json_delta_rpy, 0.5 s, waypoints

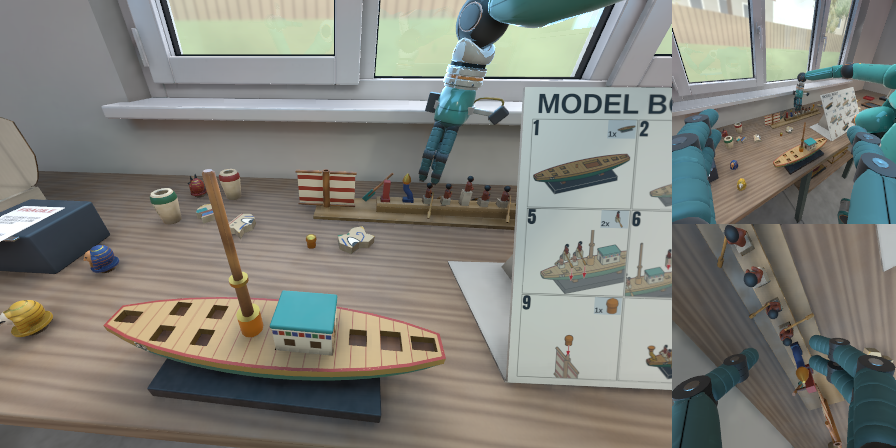R 586 -381 102, 7 7 -99, -67 74 0, 52, tips 0 -35 146, 12 34 147, -12 34 147. L 278 354 433, 50 -86 -11, -86 -51 -1, 126, tips 0 75 145, 12 -74 147, -12 -74 147. Base. Head -20 33. Camera 192 -30 291, 79 -29 -55, -34 -94 0

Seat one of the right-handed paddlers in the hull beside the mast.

{"right": {"position": {"x": -0.5, "y": -0.6, "z": -19.8}, "rotation": {"roll": -0.8, "pitch": 0.8, "yaw": 0.0}, "grip": 0.19, "thumb": {"thumb_x": 0.0, "thumb_y": 15.2, "thumb_z": 0.1}, "index": {"index_x": 0.0, "index_y": -15.0, "index_z": 0.1}, "middle": {"middle_x": 0.0, "middle_y": -15.0, "middle_z": 0.1}}, "left": {"position": {"x": -0.2, "y": -0.3, "z": -0.1}, "rotation": {"roll": 0.1, "pitch": 0.1, "yaw": 0.0}}, "base": {"forward": 0.1, "left": 0.1, "turn_left": 0.0}}
